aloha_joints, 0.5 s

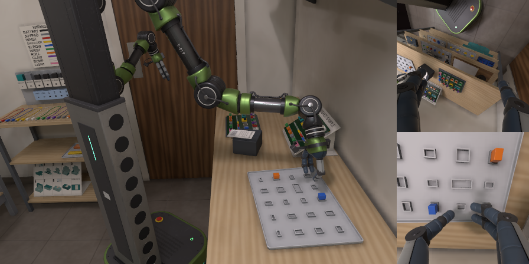R joints 67 19 68 -34 -73 -108, 239 -720 68, 5 4 -100, 67 74 6, 29, tips 0 -24 145, 12 22 147, -12 22 146. L joints 6 -3 130 0 -101 -132, 441 189 270, 0 -48 -88, 68 64 -36, 126, tips 0 75 145, 12 -74 147, -12 -74 147. Torso joints 754. Base. Camera -617 -990 679, 66 61 -44, 64 -76 -10
[0.100, -0.059, 2.265, -0.002, -1.755, -2.300, 1.00, 0.000, 0.075, 0.145, 0.012, -0.074, 0.147, -0.012, -0.074, 0.147, 1.168, 0.326, 1.192, -0.595, -1.274, -1.889, 0.23, 0.000, -0.024, 0.145, 0.012, 0.022, 0.147, -0.012, 0.022, 0.146, 0.754, 0.000, 0.000, 0.000]

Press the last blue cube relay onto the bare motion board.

[0.102, -0.058, 2.263, -0.002, -1.754, -2.301, 1.00, 0.000, 0.075, 0.145, 0.012, -0.074, 0.147, -0.012, -0.074, 0.147, 1.274, 0.472, 0.963, -0.627, -1.223, -1.813, 0.23, 0.000, -0.024, 0.145, 0.012, 0.022, 0.147, -0.012, 0.022, 0.146, 0.754, 0.000, 0.000, 0.000]
